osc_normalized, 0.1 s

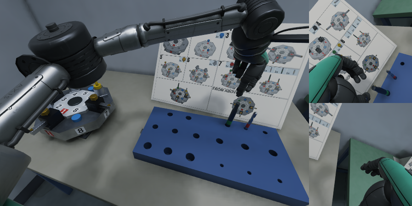R 372 -402 305, 0 1 -100, 90 -43 0, 96, tips 15 -12 123, 21 106 124, 4 106 125, -13 107 122, -28 104 102. L 531 -123 163, 0 2 -100, -86 51 1, 27, tips 15 -26 124, 24 -67 126, 6 -68 125, -10 -40 66, -21 -39 59. Base. Head 17 32. Camera 150 25 391, 73 25 -64, 29 -96 -4

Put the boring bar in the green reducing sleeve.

[0.000, 0.000, 0.000, 0.000, 0.000, 0.000, -1.00, 0.000, 0.000, 0.000, 0.000, 0.000, 0.000, 0.000, 0.000, 0.000, 0.000, 0.000, 0.000, 0.000, 0.000, 0.000, 0.002, -0.007, -0.035, -0.004, 0.003, 0.007, 0.45, 0.000, 0.000, 0.000, 0.000, 0.000, 0.000, 0.000, 0.000, 0.000, 0.000, 0.000, 0.000, 0.000, 0.000, 0.000, 0.000, 0.000, 0.000, 0.000, 0.000]
